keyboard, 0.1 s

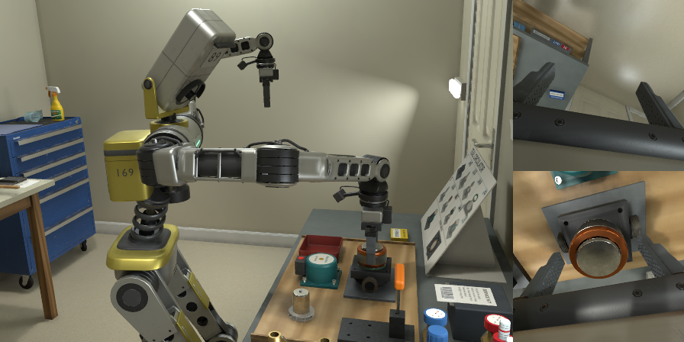R 264 511 1134, 0 100 0, 28 0 96, 100. L 28 211 1773, 0 100 0, 0 0 100, 110. Base. Camera 615, -1 25 97, 100 4 0

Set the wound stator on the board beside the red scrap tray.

R> d1 f2
